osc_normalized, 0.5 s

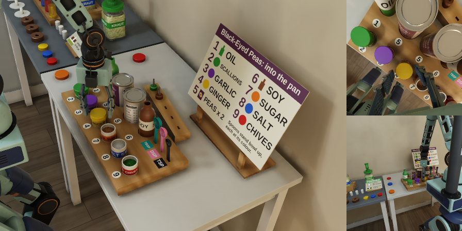R 354 33 85, 0 0 -100, 82 -57 0, 68. Base. Camera 21 -940 951, 41 64 -65, 86 -50 5

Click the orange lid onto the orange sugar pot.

[-0.006, 0.097, 0.143, 0.000, 0.003, -0.014, 0.02, 0.000, 0.000, 0.000]
